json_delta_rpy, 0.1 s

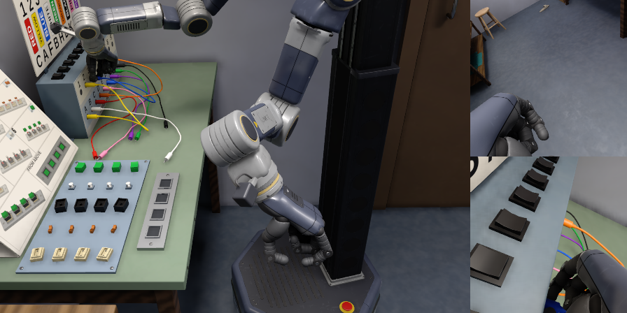R 587 -358 910, 23 5 -97, -39 -91 -14, 0, tips 15 36 106, 19 56 108, 7 45 63, -11 43 56, -22 42 51. L 259 538 955, 13 19 -97, 95 -29 7, 10, tips 18 -29 106, 18 -65 107, 6 -43 74, -10 -40 66, -22 -39 59. Base. Camera 445 1000 1531, -17 -79 -58, -97 23 -4

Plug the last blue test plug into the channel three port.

{"right": {"position": {"x": 2.4, "y": -0.4, "z": 0.2}, "rotation": {"roll": 0.2, "pitch": 0.1, "yaw": -1.1}}}
